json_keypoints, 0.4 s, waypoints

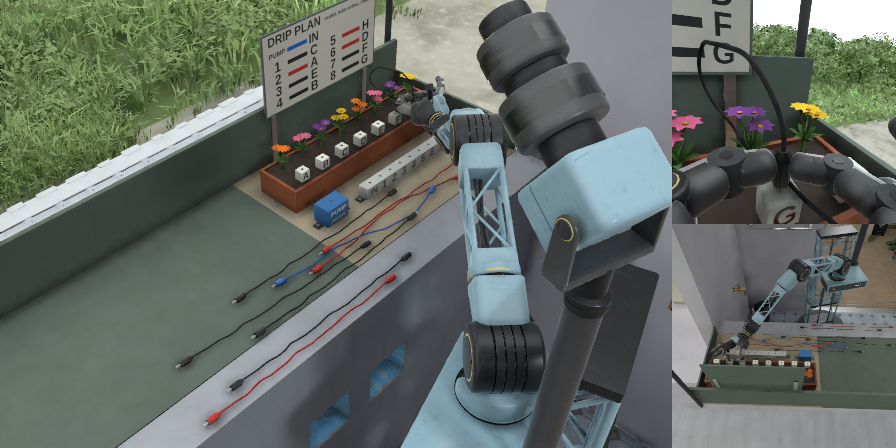R 655 -950 1057, 73 -68 -9, -68 -73 4, 7, tips 0 -17 158, 30 95 176, 0 13 159, -30 94 176. Camera -88 957 2276, 36 -67 -65, -88 -47 0
{"arm": {"points": [568.0, -869.0, 1067.7, 664.3, -940.7, 1056.0, 646.3, -960.2, 1057.1], "thumb": [0.0, -17.2, 157.5], "index": [30.3, 94.6, 176.4], "middle": [0.0, 12.7, 159.2], "ring": [-30.3, 94.5, 175.8]}}

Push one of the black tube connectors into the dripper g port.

{"arm": {"points": [568.0, -869.3, 1061.7, 662.1, -943.5, 1050.1, 648.5, -958.2, 1051.0], "thumb": [0.0, -0.8, 147.2], "middle": [0.0, -13.3, 142.6]}}
